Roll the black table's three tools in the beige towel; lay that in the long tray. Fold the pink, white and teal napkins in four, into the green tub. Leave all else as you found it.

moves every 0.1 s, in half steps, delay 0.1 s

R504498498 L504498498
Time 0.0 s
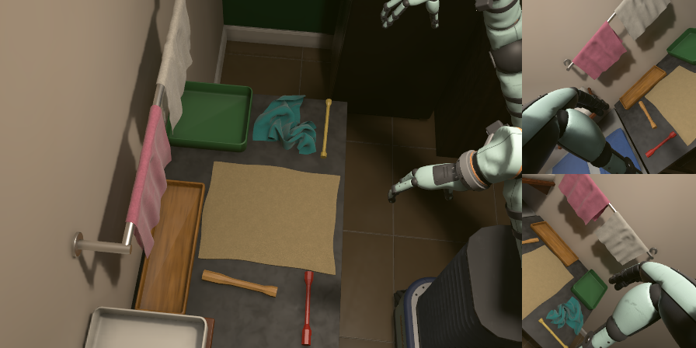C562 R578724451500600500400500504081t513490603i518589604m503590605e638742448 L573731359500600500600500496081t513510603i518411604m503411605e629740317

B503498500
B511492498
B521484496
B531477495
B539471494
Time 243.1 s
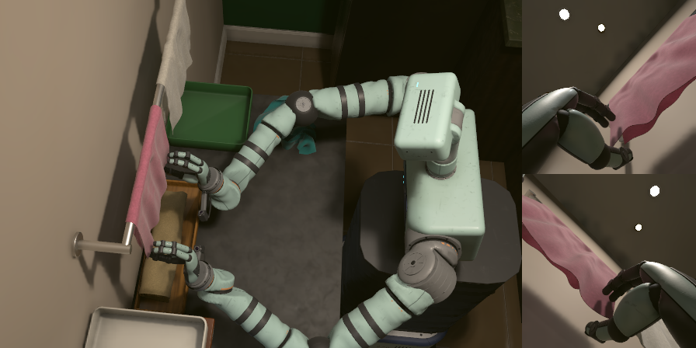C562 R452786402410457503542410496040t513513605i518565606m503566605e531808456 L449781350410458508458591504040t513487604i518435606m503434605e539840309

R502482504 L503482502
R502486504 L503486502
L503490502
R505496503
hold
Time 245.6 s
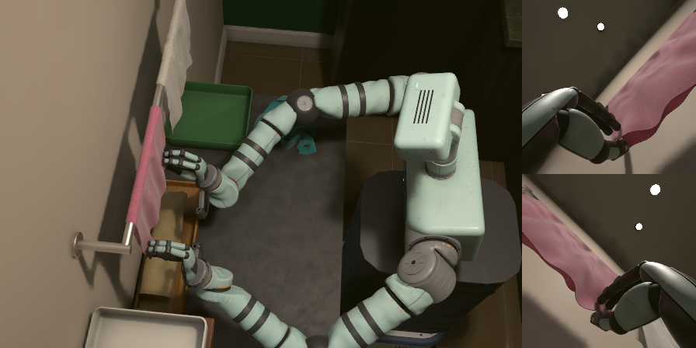C562 R451783403409458503542409496011t513526605i518548606m503551606e531805455 L448777350410458508458591504014t513477604i518453605m503449605e538839309

Rt500506500i500493499m500494500 Lt500496500i500505500m500505500
Rt500506500i500493498m500494500 Lt500495500i500505499m500506500
Rt500506499m500494499 Lt500495500i500505498m500506500
Rt500507500m500494500 Lt500495500m500506500
Rt500508500m500495500 Lt500495500m500506499
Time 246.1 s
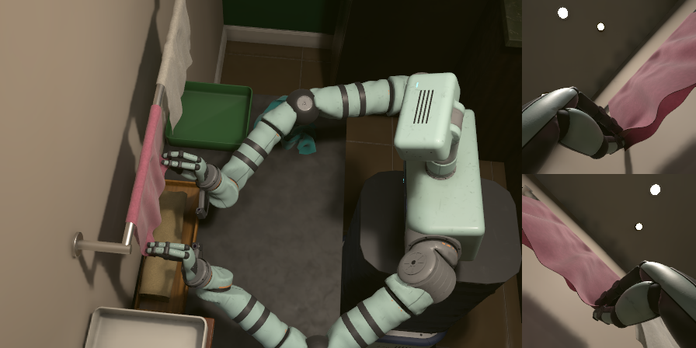C562 R451783403409458503542409496000t513531605i518542605m503542605e531805455 L448777350410458508458591504000t513471605i518460605m503457606e538839309

Rt500506498i499495498m500499499 Lt500494500
Rt501514495i498491496m500495497 Lt500493500
Rt502522492i498487494m501492496
Rt503523492i498486494m501491497 Lt501491497i499503499m500504498
Lt501484494i499508497m501507497
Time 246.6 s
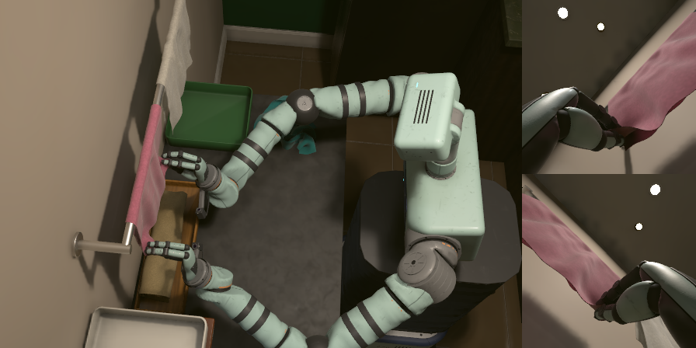C562 R451783403409458503542409496000t511533606i517541605m503540606e531805455 L448777350410458508458591504000t513469606i518458605m503460606e538839309

Rm501492496 Lt502480491i498512495m501508496
Lt502480492
hold
hold
hold
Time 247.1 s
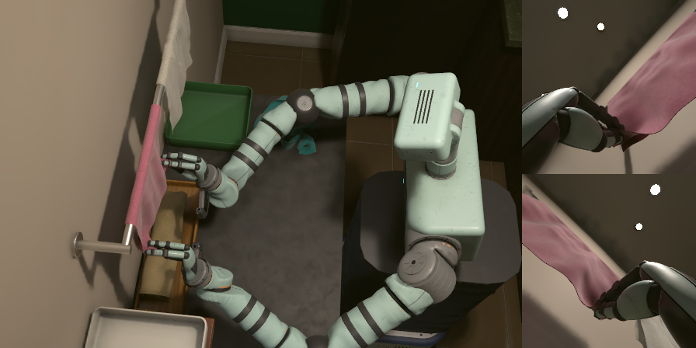C562 R451783403409458503542409496000t512534606i519540605m504539606e531805455 L448777350410458508458591504000t513466605i521459605m503463605e538839309

hold
hold
hold
hold
hold
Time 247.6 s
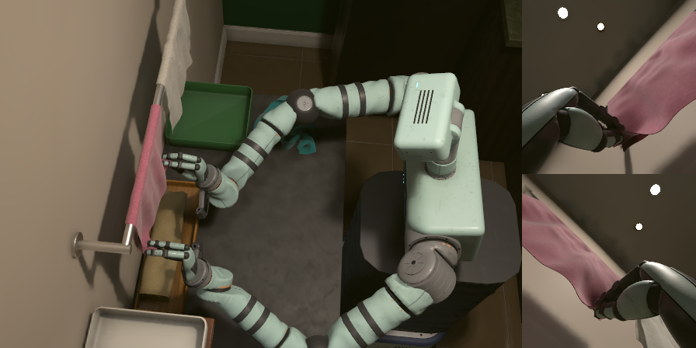C562 R451783402409458503542409496000t512534606i519540605m504539606e531805455 L448777350410458508458591504000t513466605i521459605m503463605e538839309

hold
hold
hold
hold
R511496502499500495500 L511496502500500496500
R520494502498500487500 L518498501500500488500
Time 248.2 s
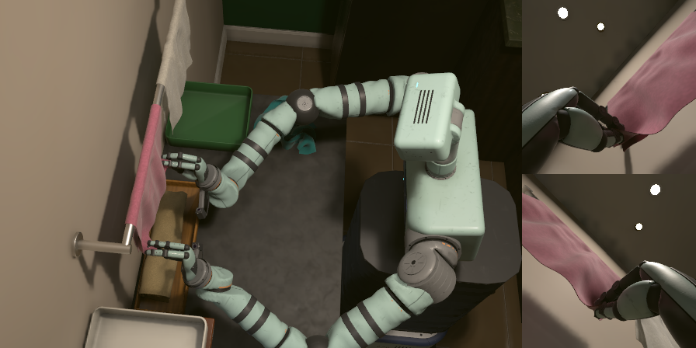C562 R451783403409458503542409496000t512534606i519540605m504539606e531805455 L448777350410458508458591504000t513466605i521459605m503463605e538839309

R528492503499500481500 L525500501498500480500
R534492501497500477500 L531498502497500477500
R536490502496500475500 L534498501498500476500
R534490501497500473500 L532498500497500473500
R531490502497500473500e504476525 L530498501497500473500
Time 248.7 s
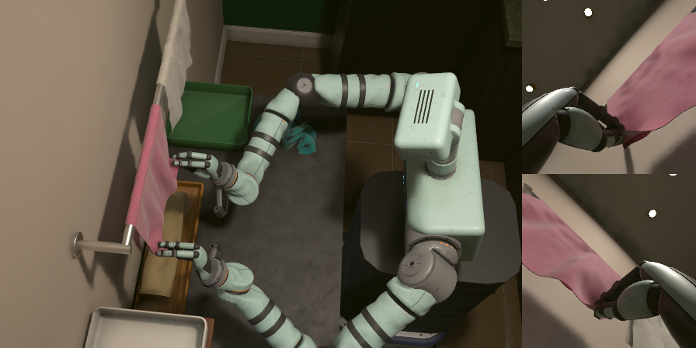C562 R458782402403476504524403498000t512534606i519540605m504539606e531800465 L454779350403476509476597503000t513465605i521459605m503463604e544841303

R531490502497502473500e506474522 L527496502497500473500
R531488502496502472500 L527496502497500470500
R531488502497502470500 L527498502497500470500
R527490502499502474500 L524496503497500473500
R522490502499500478500 L520496502497500477500
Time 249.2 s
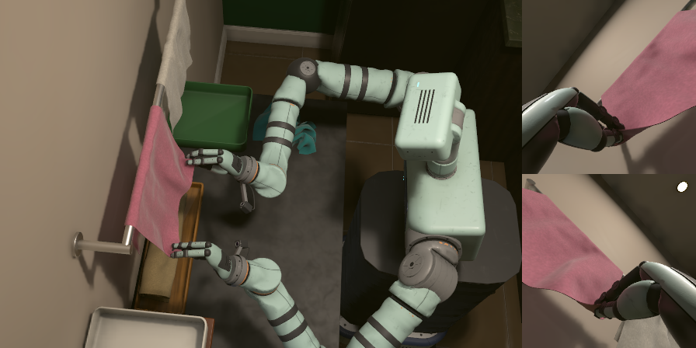C562 R466781402400503505497400500000t512535606i519541605m504539606e532794472 L461780350400503509503600500000t513465604i521459605m503463604e549834294

R517490503498500483500 L513496501498500483500
R512492503497502489500t502521492 L511496502498500487500
R508496502499502495500 L508496502500500493500
L504496500
hold
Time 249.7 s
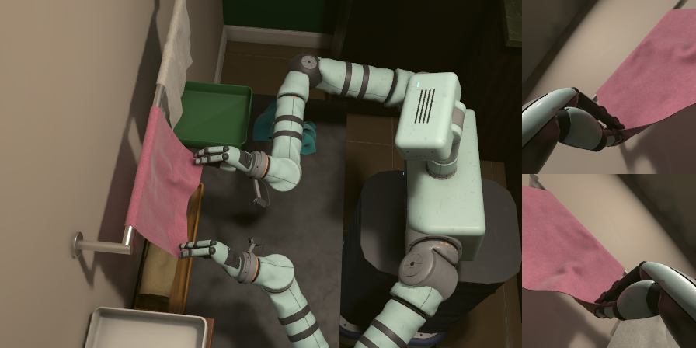C562 R470780402402517506483402501000t512535606i519541605m504539606e532793473 L464780350402517509517599498000t513465604i521459605m503463604e550827290

hold
hold
B499500500
B490500500
B476500500
B462500500
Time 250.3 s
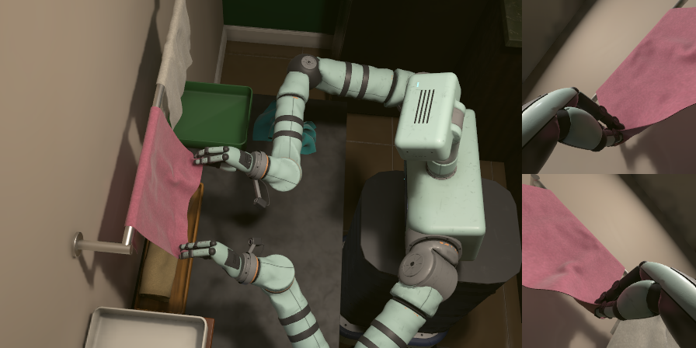C562 R470781402402518506482402502000t512535606i519541605m504539606e534793473 L465781349402518509518598499000t513465604i521459605m503463604e552827290

B451500500
B446500500
B446500501
B452500501
B463500500
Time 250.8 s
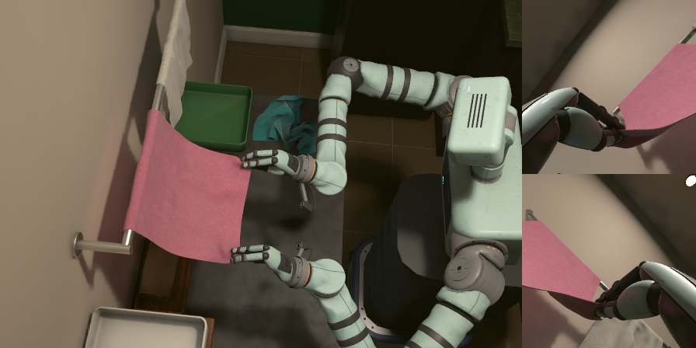C562 R499779400402517506483401501000t512535606i519541605m504540606e559793471 L494779346402517509517599499000t513465604i521459605m503463604e578827287

B478500500
hold
hold
hold
hold
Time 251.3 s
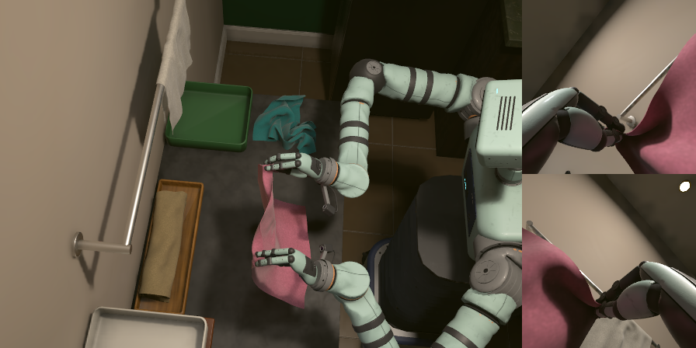C562 R507781399402517506483402501000t512535606i519541605m504540606e570793470 L502781346402518509518598499000t513465604i521459605m503463604e588827286

hold
hold
hold
hold
hold
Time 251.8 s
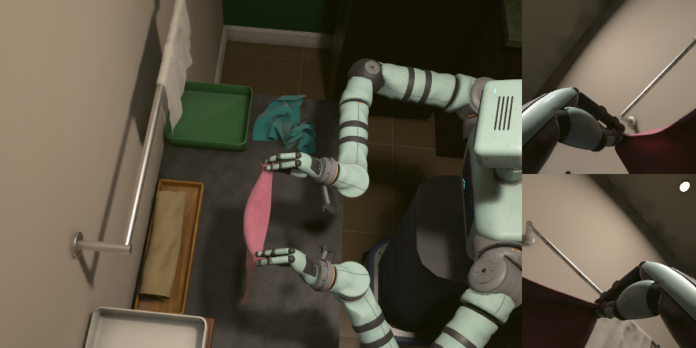C562 R508780399402517506483401501000t512535606i519541605m504540606e570793470 L503780345402517509517599499000t513465604i521459605m503463604e589827286

hold
hold
hold
hold
hold
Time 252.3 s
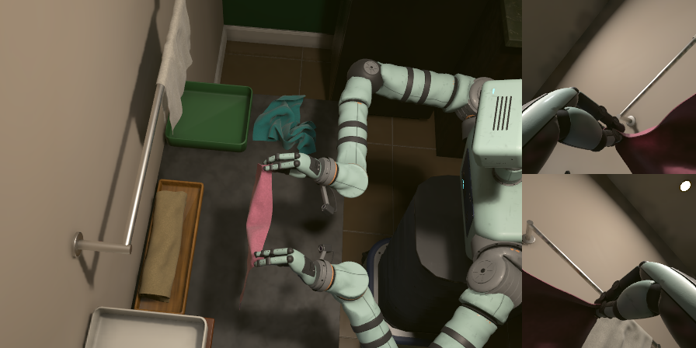C562 R508780399402517506483401501000t512535606i519541605m504540606e570793470 L503780346402517509517599499000t513465604i521459605m503463604e589827286

hold
hold
hold
hold
hold
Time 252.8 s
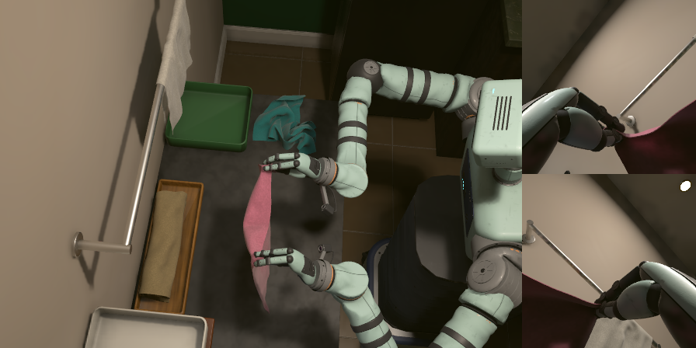C562 R507780399402517506483402501000t512535606i519541605m504540606e570793470 L502780346402517509517598499000t513465604i521459605m503463604e589827286

hold
hold
hold
hold
hold
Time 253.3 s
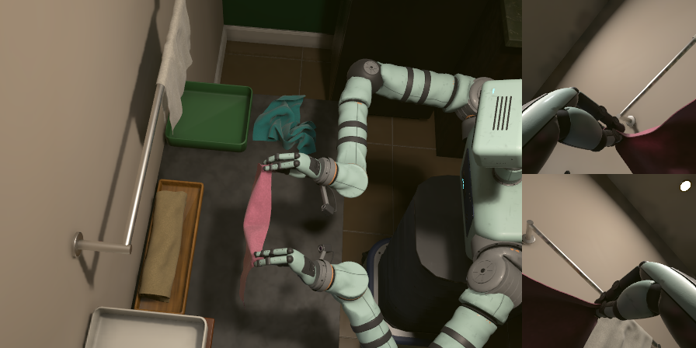C562 R507780399402517506483402501000t512535606i519541605m504540606e570793470 L502780346402517509517598499000t513465604i521459605m503463604e589827286

hold
hold
hold
hold
hold
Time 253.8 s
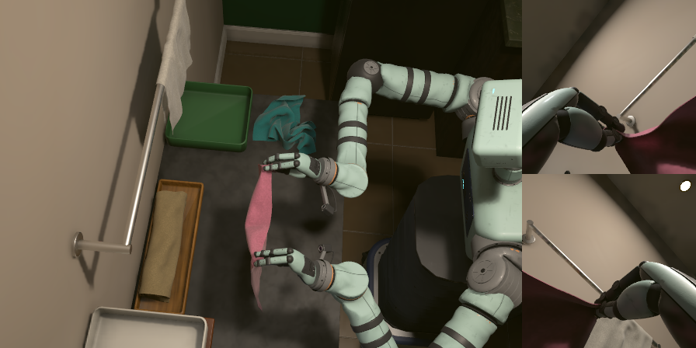C562 R507780399402517506483402501000t512535606i519541605m504540606e570793470 L502780346402517509517598499000t513465604i521459605m503463604e589827286

hold
hold
hold
hold
hold
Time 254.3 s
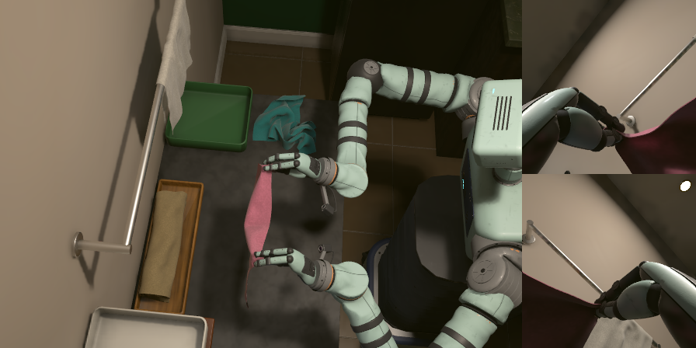C562 R507780399402517506483402501000t512535606i519541605m504540606e570793470 L502780346402517509517598499000t513465604i521459605m503463604e589827286

hold
hold
hold
hold
hold
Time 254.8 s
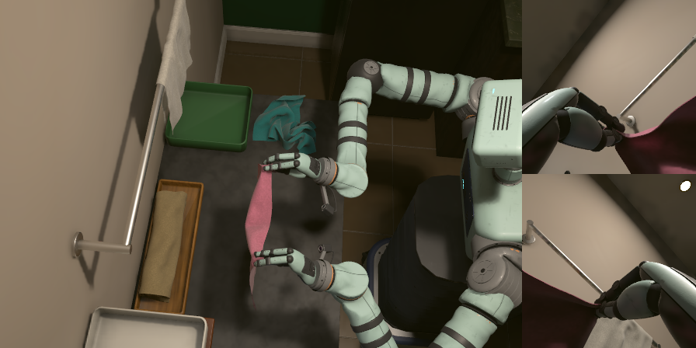C562 R507780399402517506483402501000t512535606i519541605m504540606e570793470 L502780346402517509517598499000t513465604i521459605m503463604e589827286

hold
hold
hold
hold
hold
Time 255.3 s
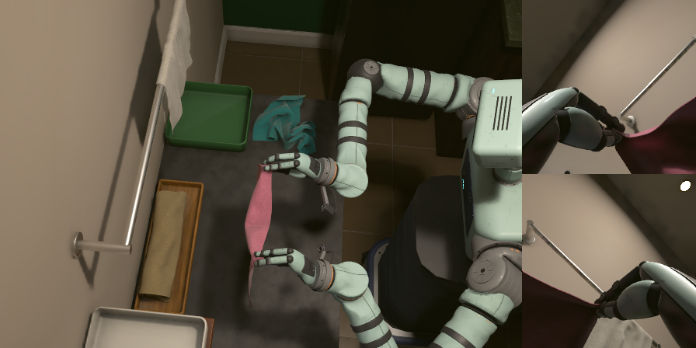C562 R507780399402517506483402501000t512535606i519541605m504540606e570793470 L502780346402517509517598499000t513465604i521459605m503463604e589827286

hold
R507496511500500496500 L507496511500500496500
R513496521499500490500 L513494521499500490500
R520494533498502487500 L521492531498500487500
R523494539498504483500 L524494537498500483500
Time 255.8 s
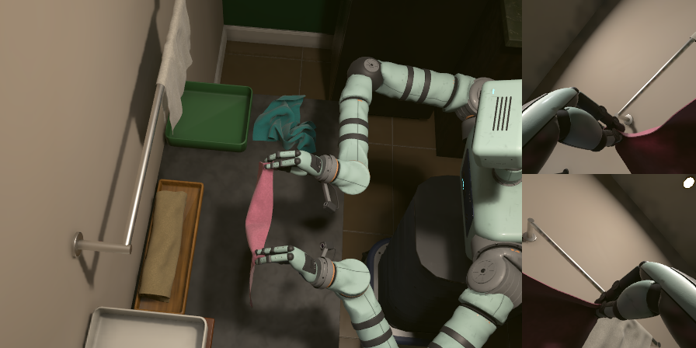C562 R508780400402521505479402502000t512535606i519541605m504540606e570793472 L503780347403521509521598499000t513464604i521459605m503463604e588826287

R523494539499502481500e509492533 L525494540498500480500
R523494539499502481500e510490534 L523492539498500480500
R525494540498502480500e510494534 L524492537497500482500
R525494540498502480500 L526494539497502482500
R523496539498502483500 L526496539497500482500e470482527
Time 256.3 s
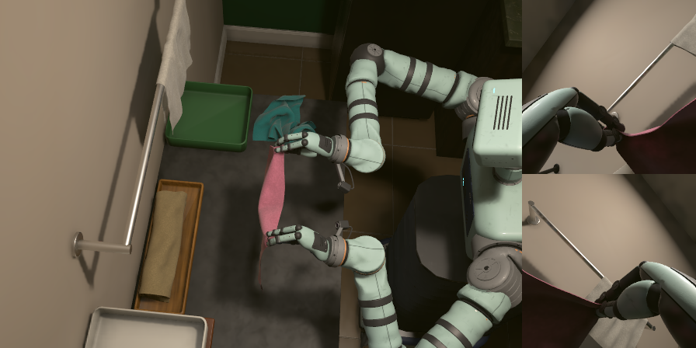C562 R515780411408537507463407503000t512535606i519541605m504540607e573792482 L509780357408537508537593497000t513464604i521459605m503463604e581821291

R524496537498502483500 L525494536498500483500
R526496539498502483500 L527494537498500483500
R527496537499502486500 L528496535499500486500
R526498539498502487500e516494532 L527496537499500486500
R527498537499500486500 L525496536499500486500
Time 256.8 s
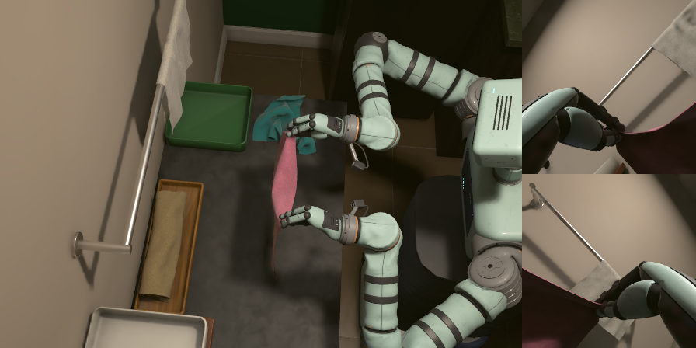C562 R521780421415552508449414505000t512536605i519541605m504540607e576791491 L516780367415551508551586495000t513464604i521459605m503463604e573817300

R527498537498500483500 L526498534497500485500
R525502536498500483500 L526502534497500482500
R514508527498500480500 L514508527499500478500
R502516517497502477500 L502516517499500478500
R488526509498502483500 L489526507498500483500
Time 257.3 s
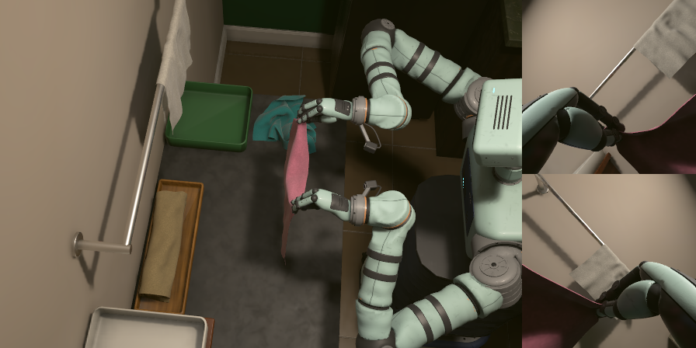C562 R527782431424565506436424506000t512536605i519541605m504541607e581790499 L522782376424565507565576494000t513464604i521459605m503463604e566814311

R480532502500500488500 L480532502500500488500
R478534501499500490500 L477534500499500490500
R477532503498500492500 L477532503498500492500
R476530505500500493500 L477530503500500493500
R476528502500500493500 L475530504500500493500e503510495
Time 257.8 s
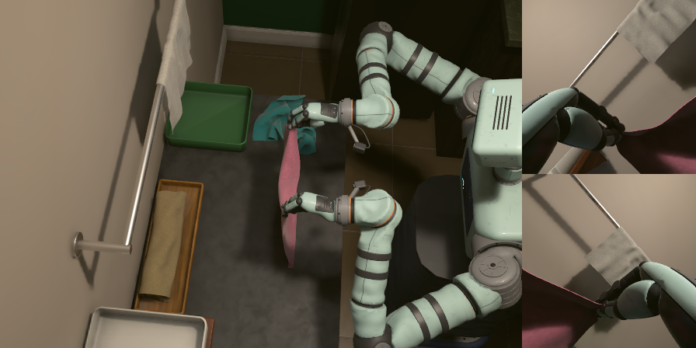C562 R521792432433574506427432507000t512536605i519541605m504541607e580794500 L517792377433574506573567493000t513464604i521459605m503463604e566818312

R473530503500500493500 L473528503500500493500
R471528502500500493500e497512498 L471528502500500493500
R470526503499500495500 L470526503499500495500
R470526503499500495500 L470526503499500495500
R470526503500500493500 L470526503501500494500
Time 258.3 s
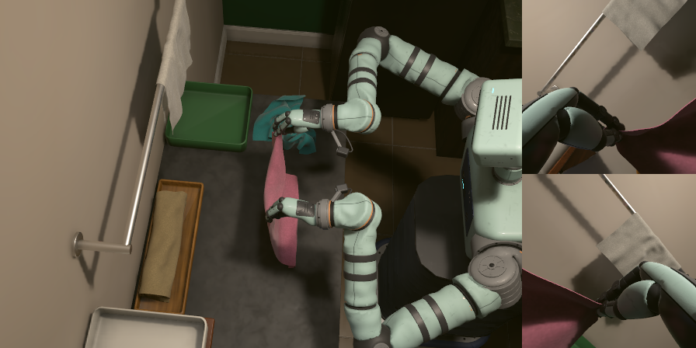C562 R513801433438578506422438507000t512536605i519541605m504541607e579798499 L508800378438578505578562493000t513464604i521459605m503463604e566820312

R470524503500500493500 L470524503501500494500
R470524503499500495500 L471524502499500495500
R470526503499500495500 L471526502499500495500
R470526503500500496500 L470526503499500495500
R470526503500500496500 L470524503500500496500
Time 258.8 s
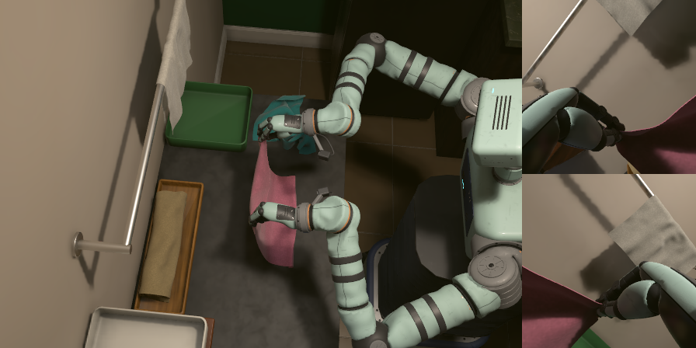C562 R504809434443582505418443508000t512536605i519541605m504541607e578802497 L499809379443582505582557492000t513464604i521459605m503463604e566823314

R470524503499500495500 L470524503500500496500
R470524503499500495500 L470526503499500495500
R470526503500500496500 L470526503499500495500
R470526503500500496500e494506487 L470524503500500496500
R470524503499500495500 L470524503500500496500
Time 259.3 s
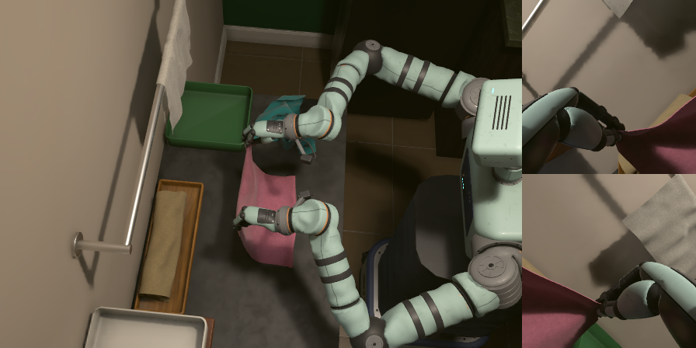C562 R495817434448585505415448508000t512536605i519541605m504541607e576805494 L490817380448585504585552492000t513464604i521459605m503463604e565825317

R470522503499500495500 L470522503499500495500
R473522503 L473520503500500496500
R477518503499500497500 L477518503500500496500
R483512502499500497500 L483512502
R490506501 L490506501
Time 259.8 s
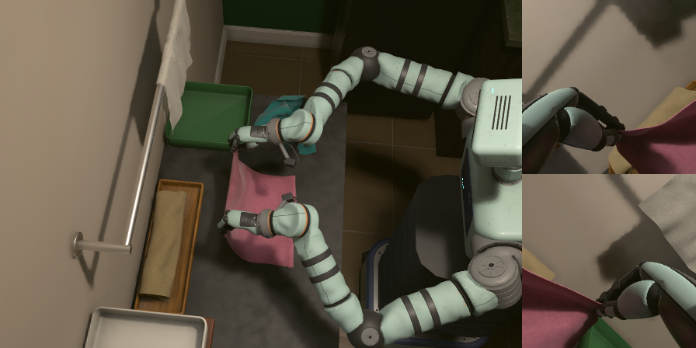C562 R487824435452588505413452508000t512536605i519541605m504541607e574807490 L482824380453588504588548492000t513464604i521459605m503463604e564825321

R497502501 L497502501500500500500
R502498501500500500500
hold
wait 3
L503498499
hold
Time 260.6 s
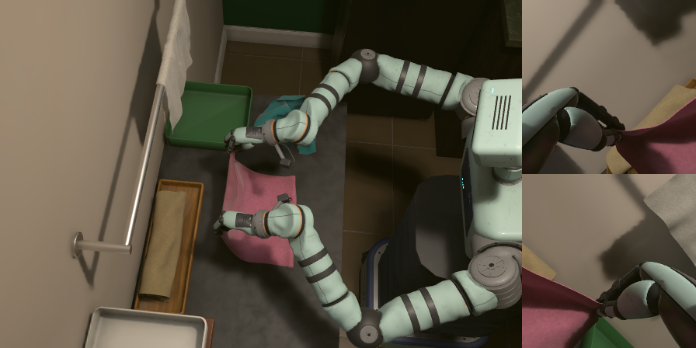C562 R485826435453588505412453508000t512536605i519541605m504541607e574807489 L480826381453588504588547492000t513464604i521459605m503463604e563825321

L503496499
hold
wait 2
R502490501 L502490501
R500480500 L500480500
R498472499 L500472500
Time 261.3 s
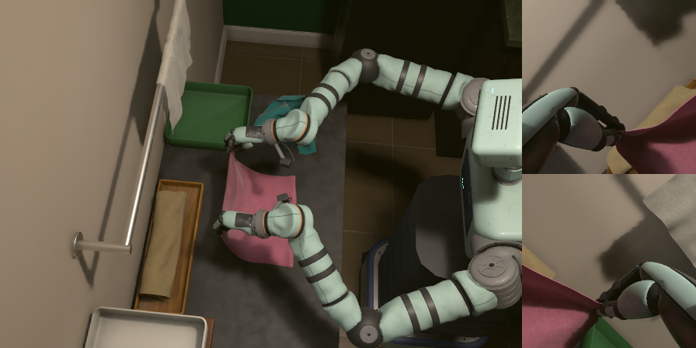C562 R484824435453588505412453508000t512536605i519541605m504541607e574807489 L480825380453588504588547492000t513464604i521459605m503463604e563825322

R498468499 L498466499
R499466502 L497464501e493474508
R499464502 L499466502
R499464502 L500464500
R500464500 L498464499
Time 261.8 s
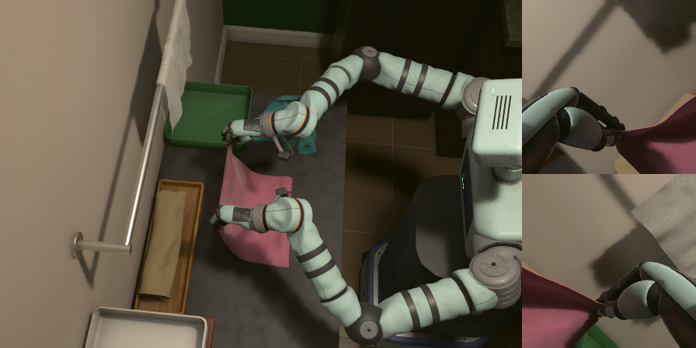C562 R483816435453588505412453508000t512536605i519541605m504541607e573803488 L478816381453588504588547492000t513464604i521459605m503463604e562820323

R500464500 L500464500
R500466500 L500466500
R500468500 L500468500
R502472501e500482493 L502472501500500500500
R502478501 L502478501
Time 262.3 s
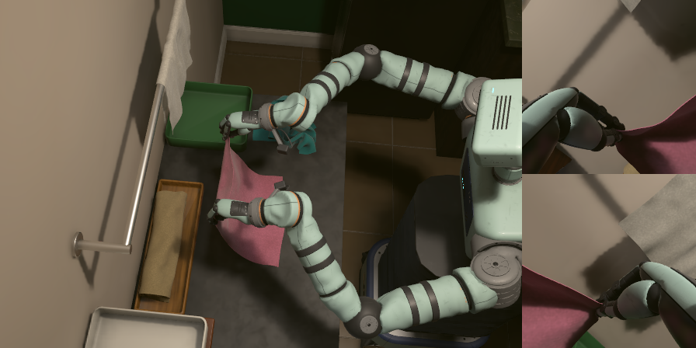C562 R482808435453588505412453508000t512536605i519541605m504541607e573799486 L477808380453588504588547492000t513464604i521459605m503463604e561815325

R502484501 L502484501
R502490501
hold
hold
hold
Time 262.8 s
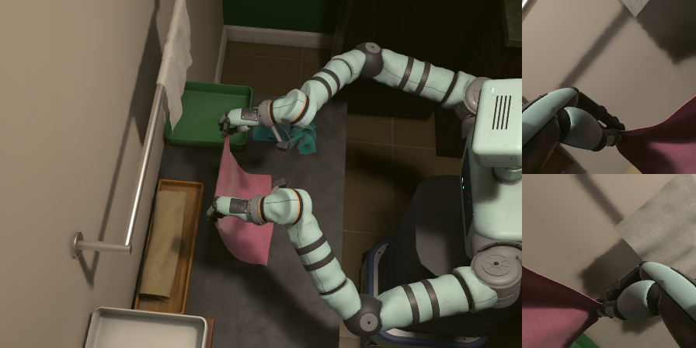C562 R482806435453588505412453508000t512536605i519541605m504541607e573796485 L477806381453588504588547492000t513464604i521459605m503463604e560813326

hold
hold
hold
hold
R500504500 L500502500
R496514500498498499500 L497512501
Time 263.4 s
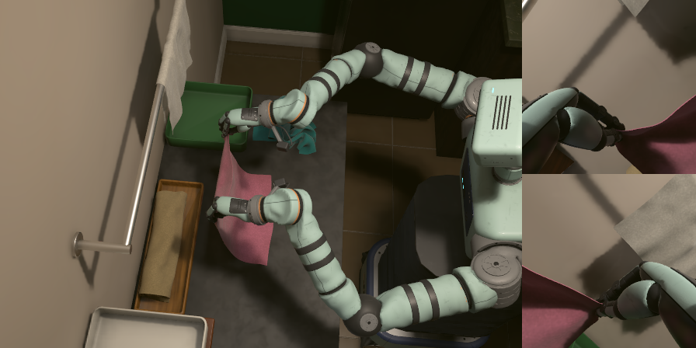C562 R482806436453588505412453508000t512536605i519541605m504541607e573796485 L477806381453588504588547492000t513464604i521459605m503463604e560813326

R491522499499498497500 L496522500499498497500
R490528501 L492528498
R491530499499500497500 L492530498
R492530498 L496530500499500497500
R496532500501498498500 L497530501
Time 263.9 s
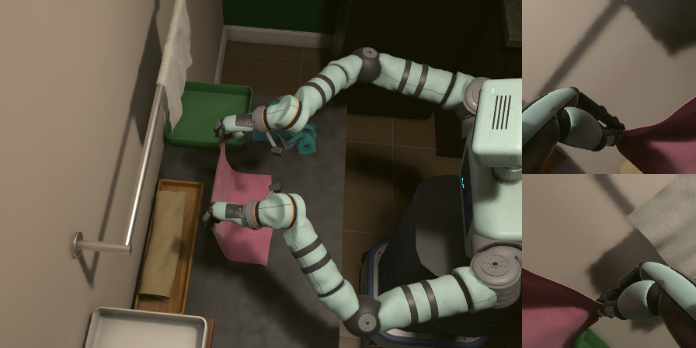C562 R479814435455589504411455508000t512536605i519541605m504541607e572800484 L475814380455589504589546493000t513464604i521459605m503463604e561816326

R498532499499498497500 L498532499501498498500
R500532500 L501534498501498498500
R503534499 L503534499499500497500
R504534498501500498500 L503532499
R504532498 L504530500
